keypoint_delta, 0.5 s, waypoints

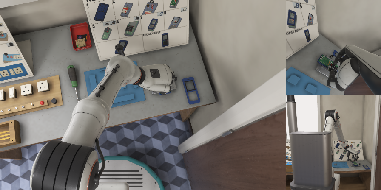R 46 994 352, 1 100 0, 97 -1 22, 16, tips 24 40 155, 24 91 157, 9 64 89, -14 61 79, -31 59 72. Camera 1054, -1 96 29, 100 1 0

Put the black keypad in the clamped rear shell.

R535524497518500505489500497t501508497i501493497m500499500r500500500l501500501
